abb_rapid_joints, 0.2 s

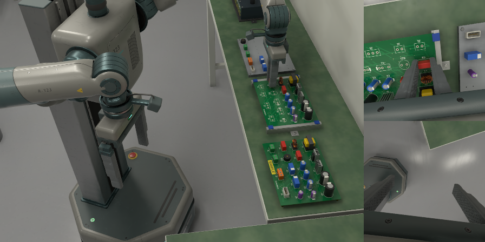R joints 7 123 10 116 128 -90 27, 386 -463 267, 0 0 -100, 0 -100 0, 128. L joints 110 40 -112 108 -78 77 90, 579 210 42, 0 0 -100, -45 89 0, 25. Torso joints 598. Base. Camera 805 -1031 1039, -32 65 -69, 93 37 -7
T_ROB_R: MoveAbsJ [7.2,123.3,10.5,116.4,127.6,-90.0,27.4], vmax, fine, tool0;
T_ROB_R: g_MoveTo 128.0;
T_ROB_L: MoveAbsJ [110.0,40.0,-112.2,108.0,-78.2,77.0,90.3], vmax, fine, tool0;
T_ROB_L: g_MoveTo 25.0;
Set_torso [598.3];
Set_base [0.0,0.0,0.0];

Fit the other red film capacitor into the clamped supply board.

T_ROB_L: MoveAbsJ [109.8,40.0,-112.3,108.1,-78.5,76.8,90.4], vmax, fine, tool0;
T_ROB_L: g_MoveTo 0.0;
